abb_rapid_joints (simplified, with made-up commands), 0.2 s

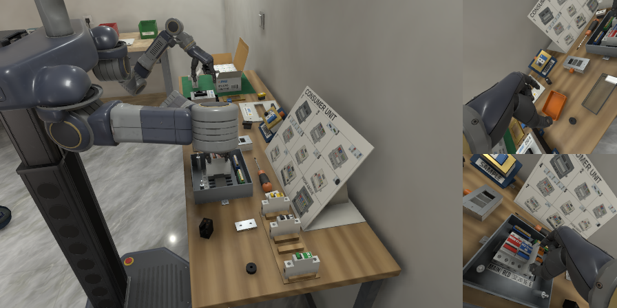R joints 17 91 -106 118 47 -87 109, 395 -23 102, -1 -1 -100, 100 -3 -1, 26, tips 14 17 124, 14 71 125, 7 45 63, -10 43 56, -22 42 51. L joints 84 62 -47 104 80 -99 -20, 403 397 226, 0 0 -100, -90 43 0, 49, tips 15 -3 124, 15 -91 126, 6 -44 74, -10 -40 66, -21 -39 60. Torso joints 603. Base. Camera 315 -818 656, 13 82 -56, 98 -18 -4
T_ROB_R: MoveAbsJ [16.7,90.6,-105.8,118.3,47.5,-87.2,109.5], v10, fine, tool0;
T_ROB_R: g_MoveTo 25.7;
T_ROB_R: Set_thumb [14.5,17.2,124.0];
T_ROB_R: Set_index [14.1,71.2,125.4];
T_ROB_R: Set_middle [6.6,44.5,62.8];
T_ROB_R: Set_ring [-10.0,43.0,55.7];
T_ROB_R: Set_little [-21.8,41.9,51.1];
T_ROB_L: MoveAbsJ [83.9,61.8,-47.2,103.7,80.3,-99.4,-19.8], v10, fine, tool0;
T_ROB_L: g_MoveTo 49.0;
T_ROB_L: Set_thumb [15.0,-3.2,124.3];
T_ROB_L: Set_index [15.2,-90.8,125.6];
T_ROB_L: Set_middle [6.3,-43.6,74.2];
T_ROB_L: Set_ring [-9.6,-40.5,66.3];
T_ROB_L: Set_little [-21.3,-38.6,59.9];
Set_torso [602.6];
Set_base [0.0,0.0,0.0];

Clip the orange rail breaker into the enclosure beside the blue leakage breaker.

T_ROB_R: MoveAbsJ [16.9,90.7,-105.8,118.4,47.4,-87.2,109.4], v10, fine, tool0;
T_ROB_R: g_MoveTo 11.0;
T_ROB_R: Set_thumb [16.2,39.1,119.2];
T_ROB_R: Set_index [18.0,49.6,119.2];
T_ROB_R: Set_middle [6.6,44.5,62.7];
T_ROB_R: Set_ring [-10.1,43.2,55.3];
T_ROB_R: Set_little [-21.2,41.0,51.9];
T_ROB_L: g_MoveTo 48.4;
T_ROB_L: Set_thumb [15.1,-3.3,124.3];
T_ROB_L: Set_index [15.3,-91.0,125.6];
T_ROB_L: Set_middle [6.3,-43.6,74.3];
T_ROB_L: Set_ring [-9.6,-40.5,66.4];
T_ROB_L: Set_little [-20.9,-39.1,59.5];
Set_base [0.0,0.1,0.0];
